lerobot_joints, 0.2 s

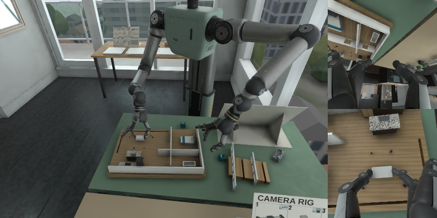R joints 18 11 -37 88 -37 -56 129, 559 25 68, 41 33 -85, 63 -77 0, 42, tips 0 -31 145, 23 99 133, 0 28 146, -23 103 129. L joints 2 98 -34 116 -24 0 -10, 476 429 217, 49 -27 -83, 49 87 0, 48, tips 0 34 145, 23 -99 133, 0 -32 146, -23 -100 131. Torso joints 930. Base. Camera 1057 698 868, -59 -55 -59, -67 74 -3
{"right_j1.pos": 18.4, "right_j2.pos": 11.5, "right_j3.pos": -37.5, "right_j4.pos": 88.0, "right_j5.pos": -37.1, "right_j6.pos": -56.5, "right_j7.pos": 128.9, "right_grip.pos": 33, "right_thumb_x.pos": 0.0, "right_thumb_y.pos": -31.5, "right_thumb_z.pos": 144.8, "right_index_x.pos": 23.0, "right_index_y.pos": 98.7, "right_index_z.pos": 132.6, "right_middle_x.pos": 0.0, "right_middle_y.pos": 28.2, "right_middle_z.pos": 146.3, "right_ring_x.pos": -23.0, "right_ring_y.pos": 102.6, "right_ring_z.pos": 128.9, "left_j1.pos": 2.2, "left_j2.pos": 98.4, "left_j3.pos": -34.2, "left_j4.pos": 115.5, "left_j5.pos": -23.7, "left_j6.pos": -0.1, "left_j7.pos": -9.8, "left_grip.pos": 38, "left_thumb_x.pos": 0.0, "left_thumb_y.pos": 34.1, "left_thumb_z.pos": 144.8, "left_index_x.pos": 23.0, "left_index_y.pos": -98.6, "left_index_z.pos": 132.7, "left_middle_x.pos": 0.0, "left_middle_y.pos": -32.1, "left_middle_z.pos": 146.2, "left_ring_x.pos": -23.0, "left_ring_y.pos": -100.5, "left_ring_z.pos": 131.1, "t1.pos": 930.1, "forward.pos": 0.0, "left.pos": 0.0, "turn_left.pos": 0.0}

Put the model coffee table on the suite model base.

{"right_j1.pos": 18.6, "right_j2.pos": 11.4, "right_j3.pos": -37.5, "right_j4.pos": 87.2, "right_j5.pos": -36.9, "right_j6.pos": -55.7, "right_j7.pos": 128.5, "right_grip.pos": 22, "right_thumb_x.pos": 0.0, "right_thumb_y.pos": -14.2, "right_thumb_z.pos": 140.1, "right_index_x.pos": 23.0, "right_index_y.pos": 102.1, "right_index_z.pos": 129.4, "right_middle_x.pos": 0.0, "right_middle_y.pos": 3.5, "right_middle_z.pos": 138.4, "right_ring_x.pos": -23.0, "right_ring_y.pos": 103.2, "right_ring_z.pos": 129.4, "left_j1.pos": 2.2, "left_j2.pos": 98.4, "left_j3.pos": -34.1, "left_j4.pos": 115.5, "left_j5.pos": -23.8, "left_j6.pos": -0.1, "left_j7.pos": -9.8, "left_grip.pos": 39, "left_thumb_x.pos": 0.0, "left_thumb_y.pos": 34.2, "left_thumb_z.pos": 144.3, "left_index_x.pos": 23.0, "left_index_y.pos": -102.7, "left_index_z.pos": 128.7, "left_middle_x.pos": 0.0, "left_middle_y.pos": -32.2, "left_middle_z.pos": 146.2, "left_ring_x.pos": -23.0, "left_ring_y.pos": -102.8, "left_ring_z.pos": 128.9, "t1.pos": 930.1, "forward.pos": 0.0, "left.pos": -0.1, "turn_left.pos": 0.0}
